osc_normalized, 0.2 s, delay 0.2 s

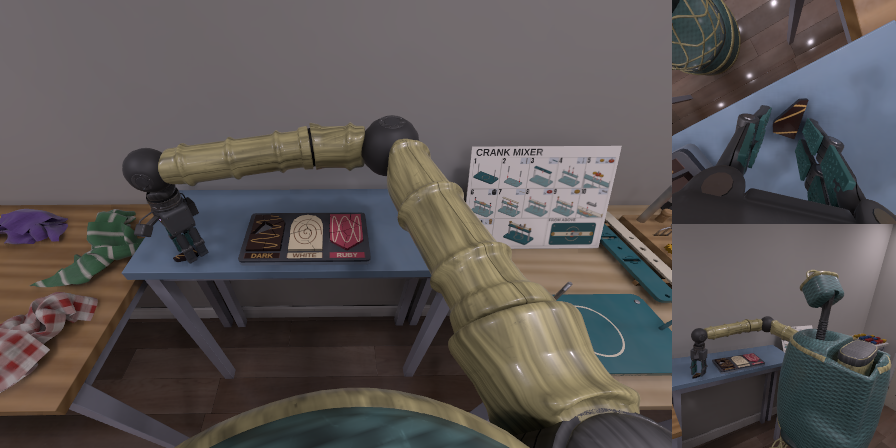R 689 203 28, 0 0 -100, 85 52 0, 44. Head -16 44. Camera 130 -23 565, 69 -20 -69, -28 -96 0

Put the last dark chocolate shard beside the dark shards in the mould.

[0.002, -0.001, -0.006, 0.000, 0.000, 0.000, 0.30, 0.000, 0.000]
